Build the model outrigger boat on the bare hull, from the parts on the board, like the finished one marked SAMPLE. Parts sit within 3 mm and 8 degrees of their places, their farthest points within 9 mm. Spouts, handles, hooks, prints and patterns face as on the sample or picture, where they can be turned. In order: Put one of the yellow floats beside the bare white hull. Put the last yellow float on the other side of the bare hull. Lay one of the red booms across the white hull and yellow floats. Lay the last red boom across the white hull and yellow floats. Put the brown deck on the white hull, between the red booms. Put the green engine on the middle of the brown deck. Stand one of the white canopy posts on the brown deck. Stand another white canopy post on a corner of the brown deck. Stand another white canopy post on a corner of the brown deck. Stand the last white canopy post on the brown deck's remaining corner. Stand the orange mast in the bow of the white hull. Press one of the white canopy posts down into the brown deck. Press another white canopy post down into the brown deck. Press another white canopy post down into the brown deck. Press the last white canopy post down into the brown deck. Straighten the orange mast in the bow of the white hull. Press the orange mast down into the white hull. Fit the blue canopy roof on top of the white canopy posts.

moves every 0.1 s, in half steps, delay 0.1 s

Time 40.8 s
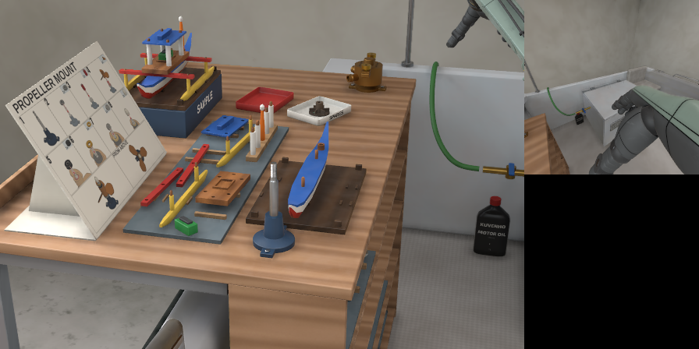C525 R619636723483584551592495539115t519487648i527625649m505626650r484626645e644632615

hold
Rm500498500
Ri497500500m500477498r500488501
Ri495500500m501448482r500451492
Ri493500499m502436455r502430465
Rm502455450r503442438
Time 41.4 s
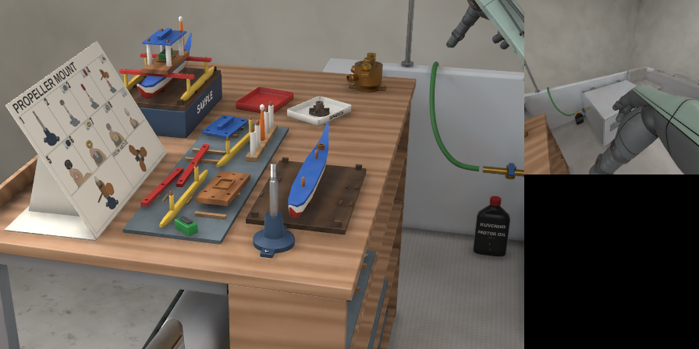C525 R619636722483584551592495539098t519487648i523624649m506584639r483590642e644632615

Rm502481465r503474446
Rm501496487r501495471
Rm500499493
Rm500500494
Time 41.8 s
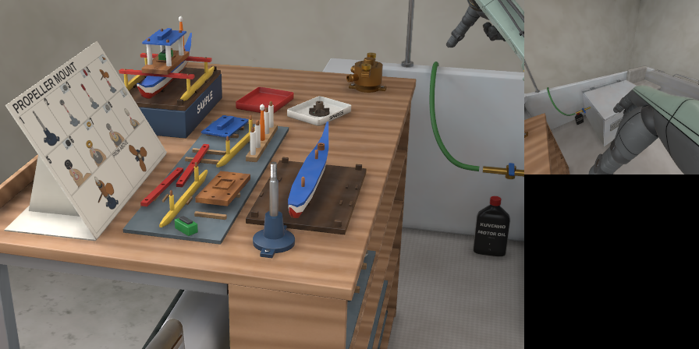C525 R619636722483584551592494539081t520487647i520621650m508553595r486548581e644632615

Rm500500496 B504500500
B515500500
B529500499
B540500499
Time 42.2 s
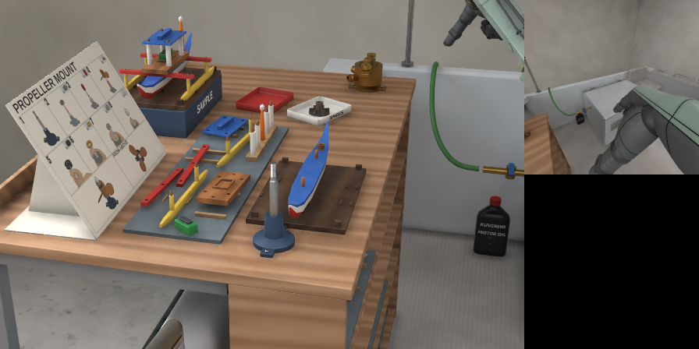C525 R616636724483584552592495539081t520487647i520621650m508553590r487548580e642632616

B547500499
B549500499
B545500499
B536500499
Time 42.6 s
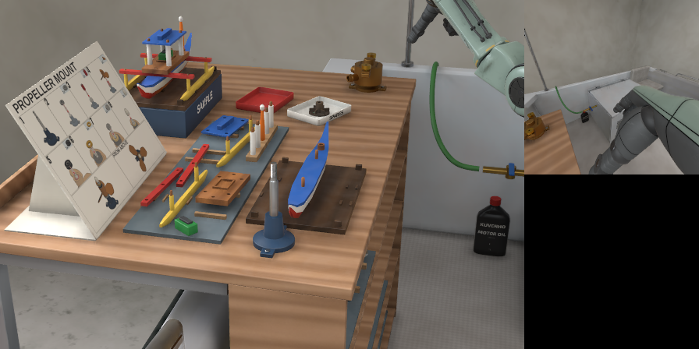C525 R596636733484584551592494538081t520487647i520621650m508553590r487548580e624632624

B523500499
B509500500
hold
hold
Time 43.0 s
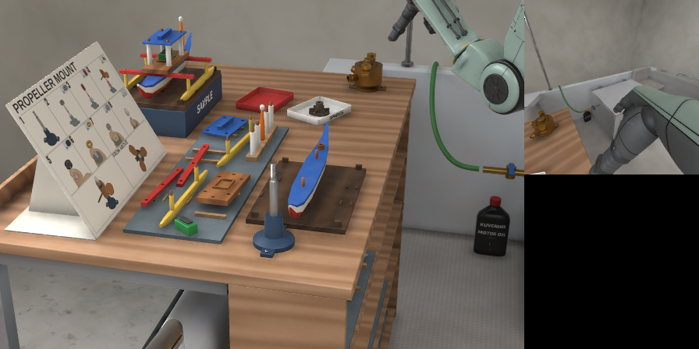C525 R589637737484584551592494538081t520487647i520621650m508553590r487548580e614632629

R486504488500496500500t500503501i500497500 B501500500
R457516477500492500500t500507501i500494500
R435524467498488500500t500509501i500492500
R425526457498484500500t500510500i500493499
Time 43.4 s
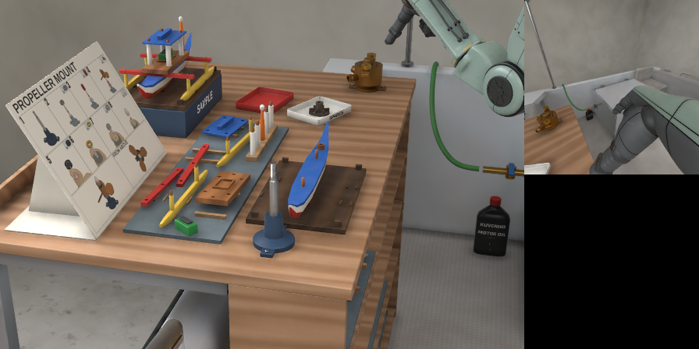C525 R583638734482584551591495542072t520492649i520614651m508553590r487548580e614633627

R421526448498482500500t500510500i500493499
R417528446498482500500t500511500i500492500
R413530449498480500500t500511500i500491500
R411532449498480500500t500511500i500490500
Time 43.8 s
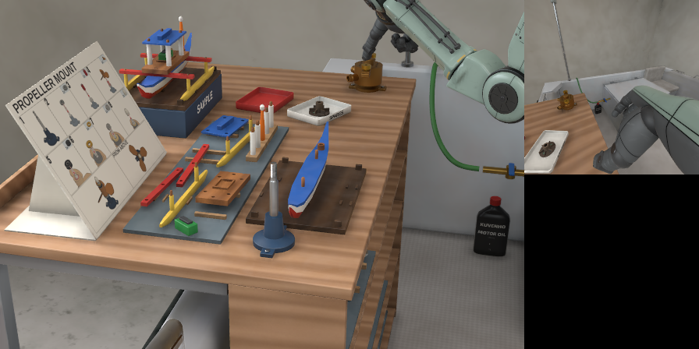C525 R565644722476585547584495553054t520505649i520604650m508553590r487548580e612634622

R411530449498480502500t500511500i500489500
R413530449496480503500t500510500i500489500
R415528449496480501500t500510500i500489500
R415528449498482500500t500509500i500493500
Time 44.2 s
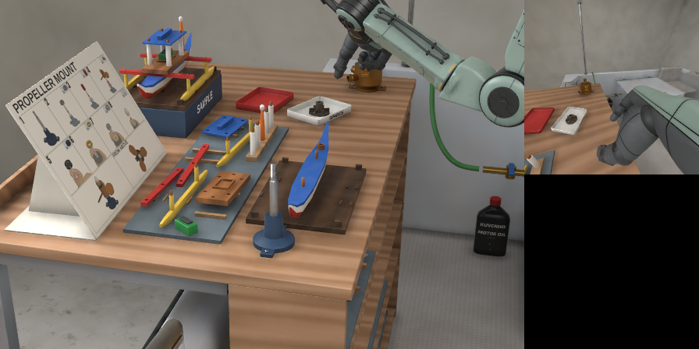C525 R545651711469585542576496565034t520519649i520591650m508553590r487548580e610634619

R413530449498482502500t500510500i500495500
R411530449496480503500t500501499i500496499
R413530449496480501500t501510498i502485497m500500497r500501497
R415530449498480500500t500501500i500498500m500500499r500500499
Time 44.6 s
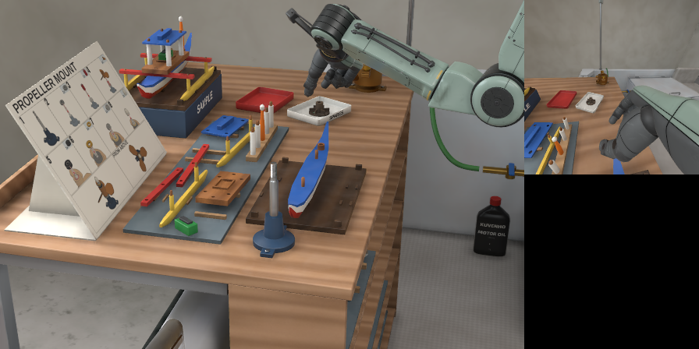C525 R525658699463586536566497575022t520527648i520583650m508553590r487548580e605633617

R414528451498480502500t500502500i499500500
R414528451498480502500t500510498i500492498m500500499r500500499
R413528449498480500500t499500501i499503501m500500501r500500501
R413530449496480501500i499505501
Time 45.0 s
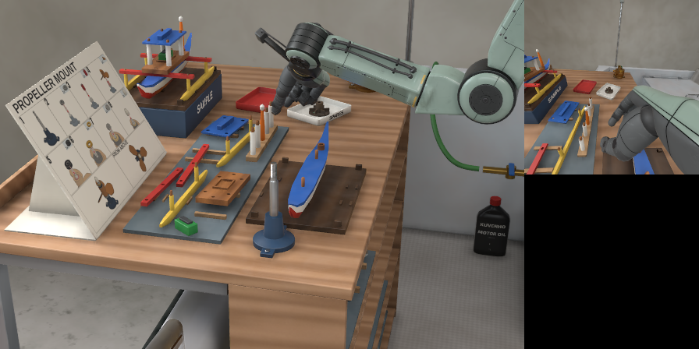C525 R506665687459586530554497584009t520535647i521575648m508552588r487548578e598631616

R413530449496482501500
R413530449498482500500t500498500
R413528449498480502500
R414528451496480503500
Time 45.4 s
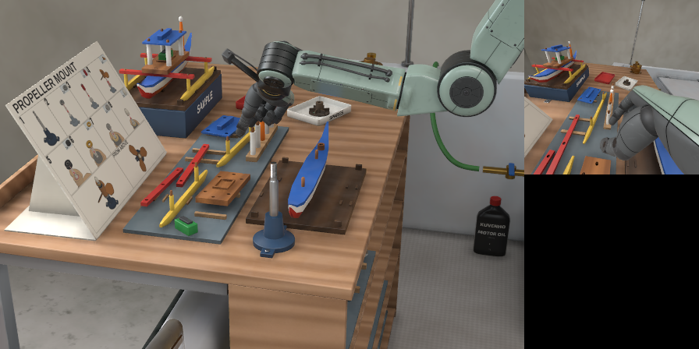C525 R486672676455587522542498591018t519530649i520582650m508553589r487548580e587627614

R418528454498482500500
R428528461498484500500
R447526475498488500500
R468522490
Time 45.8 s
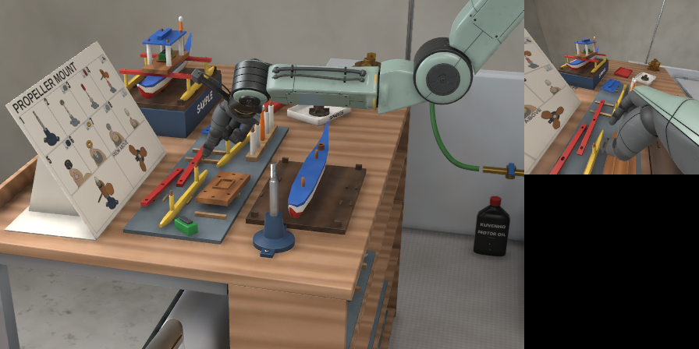C525 R469678666453587515530500595018t519530649i520582650m508553589r487548580e576620613

R484514499498498502500
R494508501
hold
hold
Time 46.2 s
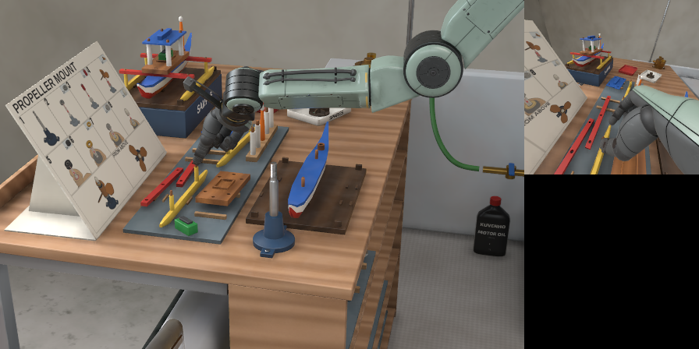C525 R465681665452586514529501596018t519530649i520582650m508553589r487548580e571617613

hold
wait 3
R498510498t500502500i500499500
R495522495502498498500t500504500i500496500
R493530495t500502500i500499500
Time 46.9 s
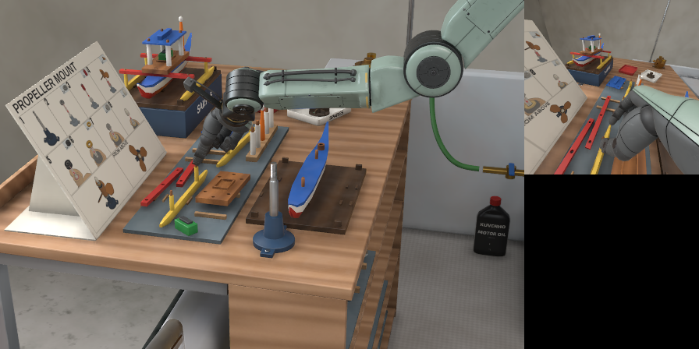C525 R465682665452586514529501596018t519531649i520582650m508553589r487548580e571617613

R489530498t501506499i501495499m500500498r500500498
R490524500t500501500i500498500m500500501r500501500
R492514501t500502500i500498500m500500501r500501500
R496510501t500504499i500496499m500500498r500500498
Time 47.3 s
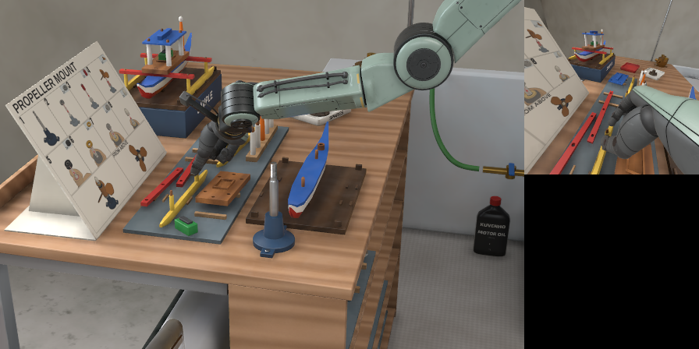C525 R463688664452587514528500596010t520536648i521578649m508552588r487548579e566613613

Rt500499500i500501500m499500500r500499500
Ri500501501m500500501
R500500500r500500502
hold
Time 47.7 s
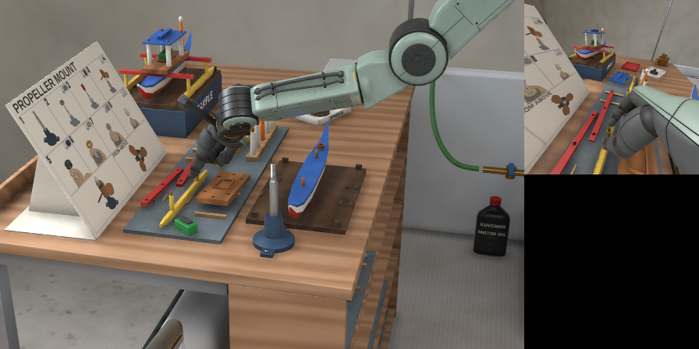C525 R463689664452587514528500596010t520535648i521578650m508552589r487548579e565612614

hold
Rt500501500i500497499
Rt500505500i500494500
hold
Rt500504500i501495500
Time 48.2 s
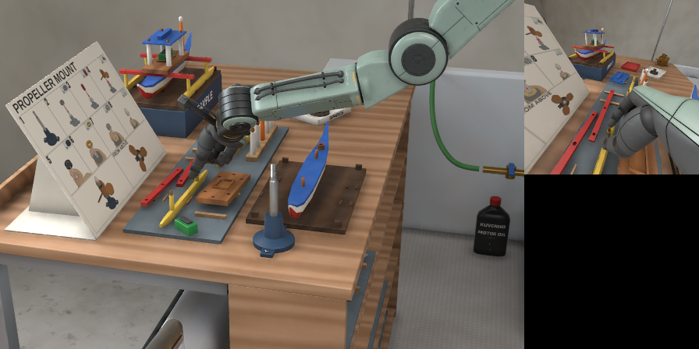C525 R463689664452587514528500596007t520537648i521574650m508552590r487548580e565612614

Rt500503500i501494500
Rt500503500i501494500
Rt500504500i501494500
Rt500504500i501494500
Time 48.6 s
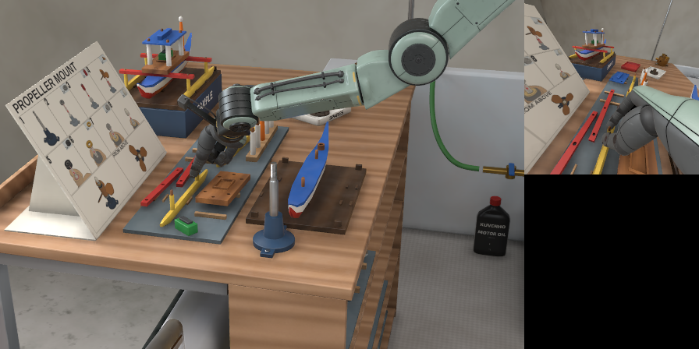C525 R463689664452587514528500596000t520541648i522568651m508552590r487548580e565612614

Rt499500500i500498499
Rt500504499i500494498m500500498r500500499
Rt501508497i501491496m500499496r500500496
R500500500t501512497i501494497
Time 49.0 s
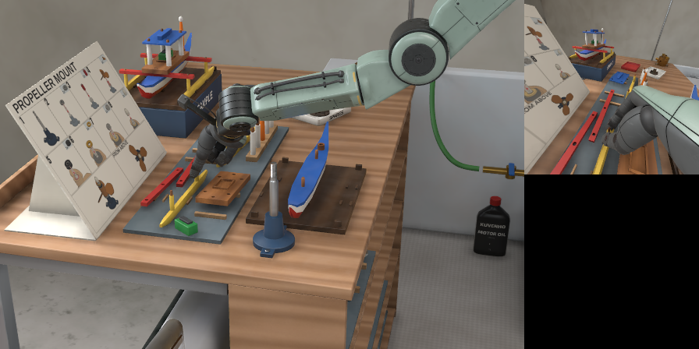C525 R463689664452587514528500596000t519540649i522563650m508552589r487548579e565612614

Ri501495497m500500496r500500496
Rt501511497m500500496r500500497
Rt501511497m500500496r500500497
Rt502508497i502491496m500500496r500500497
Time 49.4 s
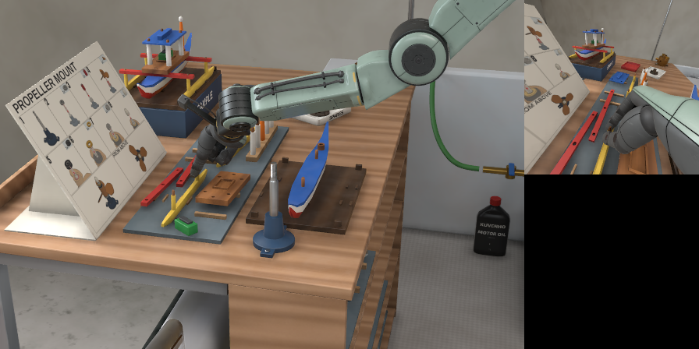C525 R463689664452587514528500596000t519543649i522565650m508552584r487549575e565612614

Rm500500496r500501497
hold
Rt501507498i501491497m500500497r500501497
hold
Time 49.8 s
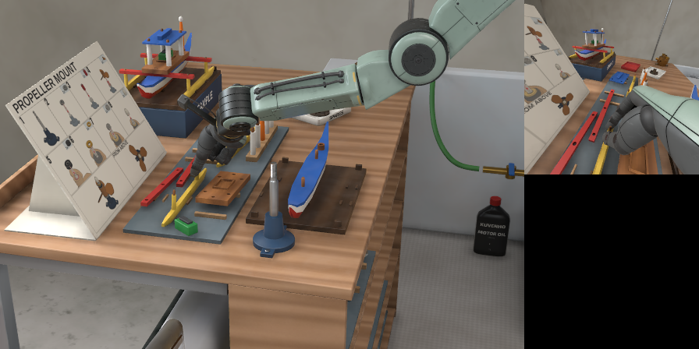C525 R463689664452587514528500596000t520543648i523565650m508552579r487549571e565612614

Rm500501498r500501498
hold
Rm500502499r500502499
Rt501506499i501493498m500501499r500501499
Rt500502499i500498499m500499500r500499500
Rt500499500i500501500
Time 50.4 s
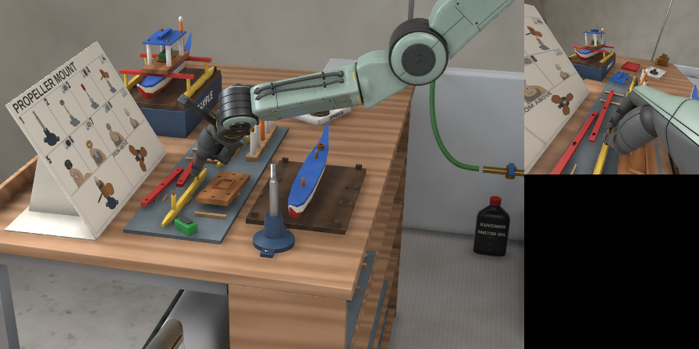C525 R463689664452587514528500596000t520543648i522565650m508554576r487551568e565612614

hold
Rt500499500i500501500
Rt500499500
Rt500497500i499503500
